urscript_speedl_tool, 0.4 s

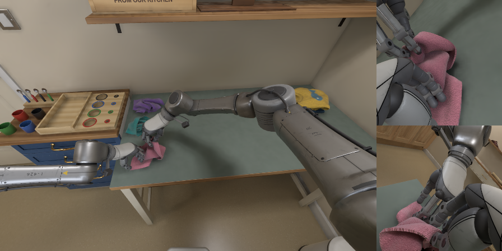R -159 572 449, -18 98 5, -89 -15 -43, 0, tips 19 50 132, 31 62 136, 6 62 135, -12 55 131. L -244 641 376, 2 100 3, -68 4 -73, 39, tips 14 -23 134, 25 -78 136, 6 -78 136, -11 -79 132. Base. Head 0 46. Camera 1442, 0 72 69, 100 0 0

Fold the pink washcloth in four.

speedl(in_tool([0.000, 0.000, 0.000, 0.00, 0.00, 0.00]), a=5) # right
rq_move(255) # right
set_thumb([0.000, 0.000, 0.000]) # right
set_index([0.000, 0.000, 0.000]) # right
set_middle([0.000, 0.000, 0.000]) # right
set_ring([0.000, 0.000, 0.000]) # right
speedl(in_tool([-0.001, 0.001, 0.007, 0.00, 0.00, 0.00]), a=5) # left
rq_move(175) # left
set_thumb([0.002, -0.016, -0.002]) # left
set_index([0.000, 0.010, -0.001]) # left
set_middle([0.000, 0.005, -0.002]) # left
set_ring([0.000, 0.012, 0.000]) # left
set_base([0.000, 0.000, 0.000])
set_head([0.00, 0.00])
